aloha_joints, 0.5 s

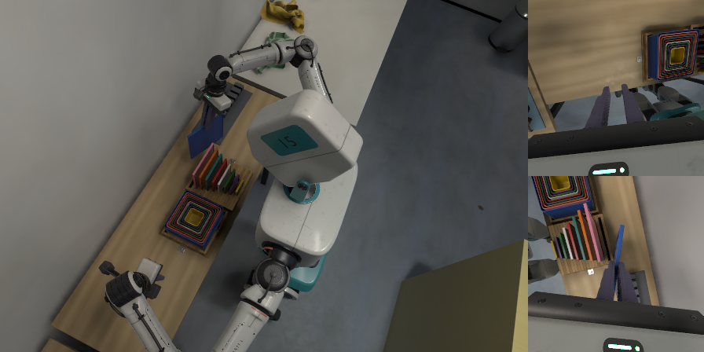R joints 112 52 -98 104 109 -80 -15, 469 -187 1083, 11 25 -96, 92 -39 0, 7. L joints 90 85 -67 115 111 -104 35, 345 365 1088, 0 -21 -98, 0 -98 21, 24. Torso joints 399. Base. Camera 94 427 2172, 9 -43 -90, -91 -39 10
[1.574, 1.482, -1.173, 1.999, 1.929, -1.818, 0.606, 0.19, 1.953, 0.910, -1.715, 1.817, 1.909, -1.403, -0.268, 0.06, 0.399, 0.000, 0.000, 0.000]

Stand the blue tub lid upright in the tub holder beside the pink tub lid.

[1.575, 1.481, -1.173, 1.999, 1.930, -1.818, 0.607, 0.19, 1.891, 0.717, -1.688, 1.757, 1.956, -1.372, -0.472, 0.00, 0.399, 0.000, 0.000, 0.000]
